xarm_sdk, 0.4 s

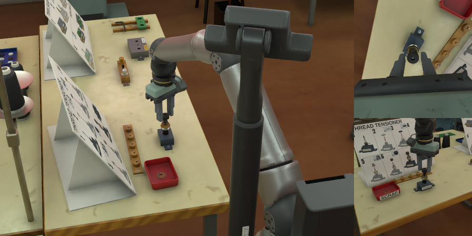R 627 180 102, 0 0 -100, -52 85 0, 34. Camera -858 427 1143, 80 -15 -57, -20 -98 -2
arm.set_servo_cartesian([627.1, 179.6, 101.6, -180.0, 0.2, -148.4])
arm.set_gripper_position(259)

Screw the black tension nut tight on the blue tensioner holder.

arm.set_servo_cartesian([627.1, 179.7, 101.6, -180.0, 0.2, -98.3])
